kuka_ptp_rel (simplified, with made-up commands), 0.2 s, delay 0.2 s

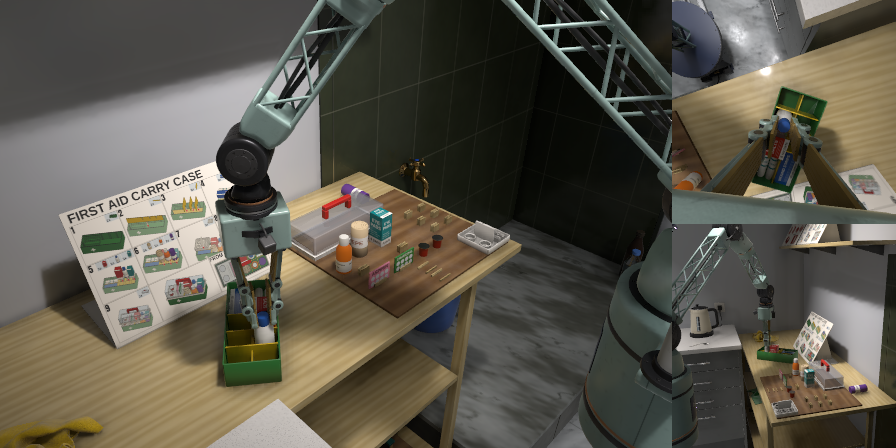R joints -43 43 102 0 36 69, 598 537 123, 0 0 -100, 44 90 0, 23. Torso joints 165. Camera -123 1015 847, 62 -58 -52, -69 -73 0

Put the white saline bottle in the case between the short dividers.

PTP_REL {A1 0.00, A2 0.01, A3 0.07, A4 0.00, A5 -0.08, A6 0.00}
GRIP(14.1)
